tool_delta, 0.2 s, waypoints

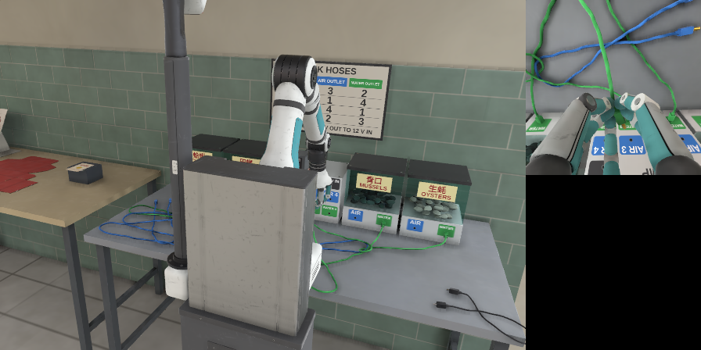R 209 610 1391, 5 99 14, -25 -13 96, 12, tips 0 -11 145, 13 -2 146, 12 12 146, -12 8 146, -6 -2 143. Base. Camera 751, 1 34 94, 100 -2 0

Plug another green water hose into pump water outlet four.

R473507548497498517488t500513492i479504487m485485488r516486487l514505490
